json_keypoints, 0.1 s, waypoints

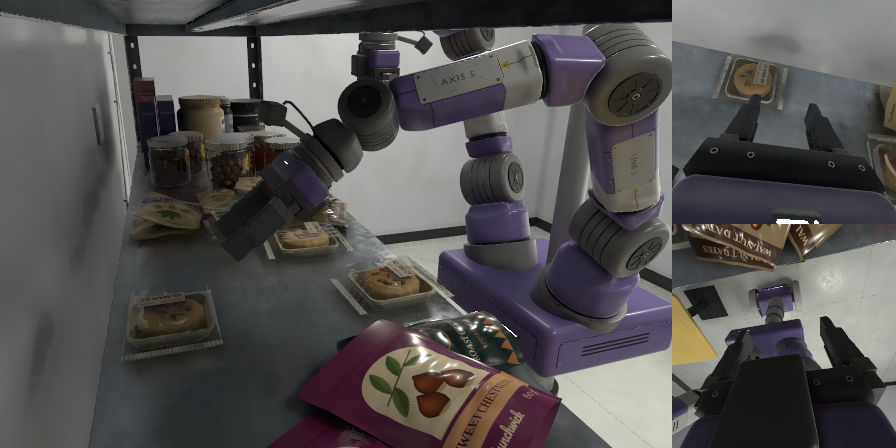R 335 -137 1413, 0 0 -100, 0 -100 0, 94. L 653 182 1326, 79 1 -62, 1 -100 0, 61. Camera 718 772 1549, -30 -89 -34, -95 32 1
{"right": {"points": [335.1, -136.7, 1532.6, 335.0, -79.7, 1412.6, 335.0, -193.7, 1412.6]}, "left": {"points": [558.2, 181.0, 1399.4, 653.3, 141.8, 1325.7, 652.2, 222.5, 1325.4]}}

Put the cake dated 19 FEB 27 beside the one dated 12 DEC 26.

{"right": {"points": [334.5, -137.1, 1532.9, 334.4, -80.0, 1412.9, 334.5, -194.0, 1412.8]}, "left": {"points": [495.5, 127.7, 1405.4, 587.0, 90.0, 1326.4, 584.9, 170.6, 1326.7]}}
